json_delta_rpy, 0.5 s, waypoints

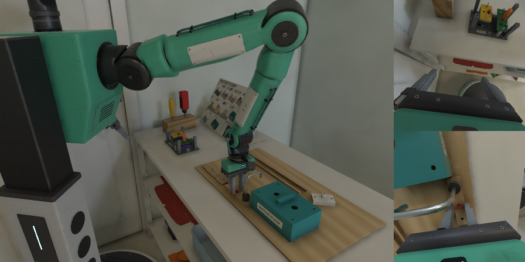R 153 -542 39, -1 0 -100, -62 79 1, 26. L 450 35 96, 33 -41 -85, -78 -62 0, 110. Base. Camera -644 -571 610, 90 19 -40, 20 -98 -3

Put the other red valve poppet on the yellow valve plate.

{"right": {"position": {"x": 0.3, "y": 0.3, "z": -5.6}, "grip": 0.04}, "left": {"position": {"x": -0.2, "y": 0.3, "z": 0.1}}}
